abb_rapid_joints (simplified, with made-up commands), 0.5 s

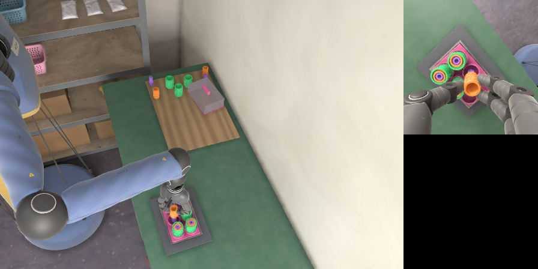R joints 96 85 -114 105 -73 -4 -23, 542 -686 998, -2 0 -100, -67 74 2, 20, tips 0 -22 176, 15 20 178, -15 20 178. Torso joints 894. Camera 335 -1280 2363, 26 53 -81, 92 -38 5
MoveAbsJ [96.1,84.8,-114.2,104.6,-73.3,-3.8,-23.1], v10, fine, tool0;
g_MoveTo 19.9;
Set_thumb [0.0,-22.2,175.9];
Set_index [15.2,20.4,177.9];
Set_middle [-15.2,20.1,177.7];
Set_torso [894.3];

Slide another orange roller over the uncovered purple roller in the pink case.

MoveAbsJ [91.9,83.2,-115.5,102.7,-68.0,-4.7,-23.7], v100, fine, tool0;
g_MoveTo 4.9;
Set_thumb [0.0,-1.4,167.5];
Set_index [15.2,3.3,171.9];
Set_middle [-15.2,4.1,171.7];
